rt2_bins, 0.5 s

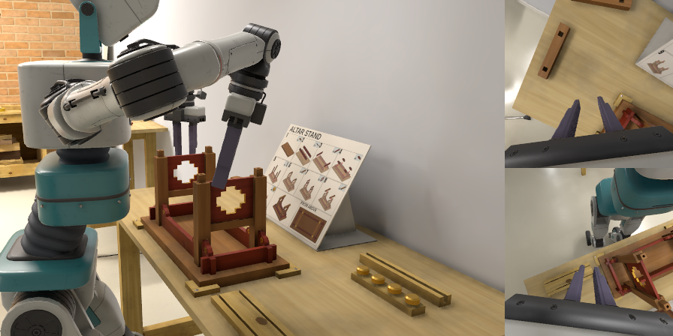R 308 -279 259, -26 8 -96, 29 96 0, 21. L 311 419 159, 0 0 -100, 77 -64 0, 43. Base. Camera 155 -1191 494, 22 95 -22, 97 -23 1

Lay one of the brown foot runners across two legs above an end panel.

0 128 127 128 128 128 128 213 128 128 128 128 128 128 170 104 131 74
